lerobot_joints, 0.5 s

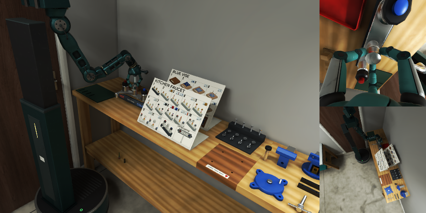R joints 33 18 103 11 -83 166, 469 -226 129, 0 0 -100, -96 28 0, 36, tips 0 -26 151, 23 13 152, -22 13 152. Torso joints 832. Base. Camera -791 -1239 791, 76 47 -45, 55 -83 5
{"j1.pos": 32.7, "j2.pos": 18.1, "j3.pos": 103.5, "j4.pos": 10.6, "j5.pos": -82.7, "j6.pos": 166.0, "grip.pos": 24, "thumb_x.pos": 0.0, "thumb_y.pos": -25.9, "thumb_z.pos": 151.3, "index_x.pos": 23.3, "index_y.pos": 13.5, "index_z.pos": 151.8, "middle_x.pos": -22.2, "middle_y.pos": 12.8, "middle_z.pos": 152.1, "t1.pos": 831.9, "forward.pos": 0.0, "left.pos": 0.0, "turn_left.pos": 0.0}

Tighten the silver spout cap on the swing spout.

{"j1.pos": 38.7, "j2.pos": 25.0, "j3.pos": 92.1, "j4.pos": 39.2, "j5.pos": -101.5, "j6.pos": 118.6, "grip.pos": 27, "thumb_x.pos": 0.0, "thumb_y.pos": -27.0, "thumb_z.pos": 151.3, "index_x.pos": 24.7, "index_y.pos": 14.7, "index_z.pos": 152.0, "middle_x.pos": -24.2, "middle_y.pos": 13.8, "middle_z.pos": 152.0, "t1.pos": 831.9, "forward.pos": 0.0, "left.pos": 0.0, "turn_left.pos": 0.0}
